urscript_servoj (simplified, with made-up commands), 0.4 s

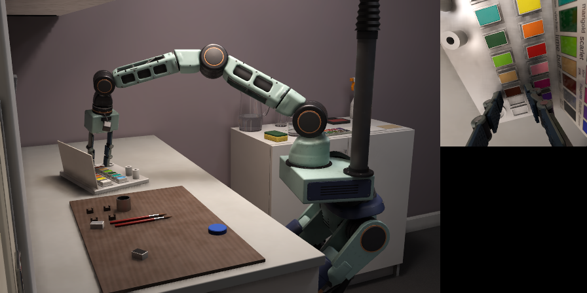R joints 22 56 31 55 -40 69 -113, 712 -157 51, 14 -21 -97, 86 52 1, 43. Torso joints 227. Base. Camera 534 1446 482, -14 -96 -24, -99 15 -1
servoj([0.3921, 0.9724, 0.5428, 0.9568, -0.6955, 1.1969, -1.9777])
rq_move(176)
set_torso([0.227])
set_base([0.000, 0.000, 0.0000])

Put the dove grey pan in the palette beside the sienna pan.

servoj([0.3866, 0.9125, 0.5561, 0.9922, -0.6655, 1.2250, -1.9447])
